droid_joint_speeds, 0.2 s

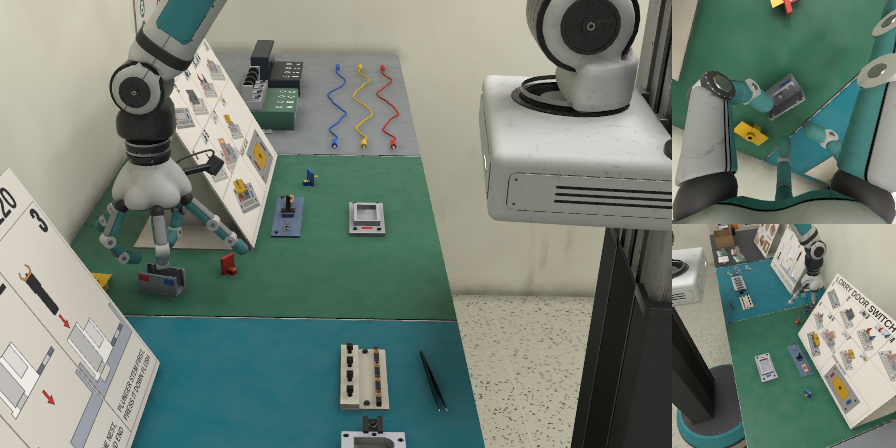R joints -3 47 98 0 34 -76, 607 29 879, 0 0 -100, 19 98 0, 48, tips 0 -32 133, 113 -37 129, 19 26 132, -19 26 132, -113 -37 129. Torso joints 766. Camera 233 1071 1442, 10 -90 -43, -99 -12 1

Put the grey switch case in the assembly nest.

[0.01, 0.08, -0.03, 0.00, -0.05, -0.01, 0.70, 0.000, 0.000, 0.000, 0.000, 0.000, 0.000, 0.000, 0.000, 0.000, 0.000, 0.000, 0.000, 0.000, 0.000, 0.000, 0.000]
